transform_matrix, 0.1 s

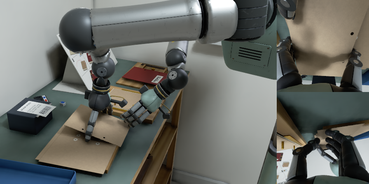R 426 113 46, 59 41 -70, -44 88 15, 14, tips 0 -17 145, 23 15 146, 0 15 147, -23 15 147. L 502 206 35, 11 2 -99, -29 96 -1, 126, tips 0 84 140, 23 -84 141, 0 -85 140, -23 -85 140. Base. Camera -74 935 654, 44 -77 -46, -86 -51 5
right matrix: -0.678 -0.441 0.588 0.426 -0.217 0.884 0.413 0.113 -0.702 0.153 -0.695 0.046; gripper: 0.014; thumb: 0.000 -0.017 0.145; index: 0.023 0.015 0.146; middle: 0.000 0.015 0.147; ring: -0.023 0.015 0.147
left matrix: -0.949 -0.295 0.115 0.502 -0.294 0.955 0.024 0.206 -0.117 -0.011 -0.993 0.035; gripper: 0.126; thumb: 0.000 0.084 0.140; index: 0.023 -0.084 0.141; middle: 0.000 -0.085 0.140; ring: -0.023 -0.085 0.140
base: 0.000 0.000 0.000

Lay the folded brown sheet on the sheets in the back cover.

right matrix: -0.678 -0.441 0.588 0.401 -0.217 0.885 0.413 0.103 -0.702 0.152 -0.695 0.051; middle: 0.000 0.015 0.146; ring: -0.023 0.015 0.146
left matrix: -0.950 -0.295 0.105 0.503 -0.294 0.955 0.023 0.205 -0.107 -0.009 -0.994 0.043; thumb: 0.000 0.080 0.142; index: 0.023 -0.081 0.142; middle: 0.000 -0.084 0.141; ring: -0.023 -0.082 0.141
